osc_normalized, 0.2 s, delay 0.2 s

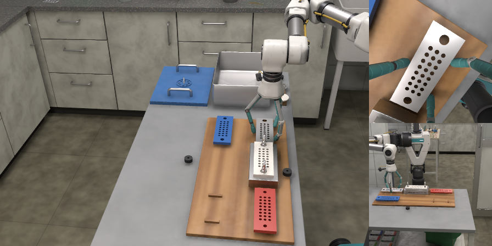R 410 -210 29, 0 0 -100, -99 15 0, 79, tips 0 -47 199, 39 23 199, -39 23 199. Camera 659 1005 889, 2 -83 -56, -100 0 -4

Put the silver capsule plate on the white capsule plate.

[0.001, 0.001, -0.003, 0.000, 0.000, 0.000, 0.16, 0.000, -0.014, 0.003, -0.015, -0.007, 0.001, -0.023, 0.015, 0.000]
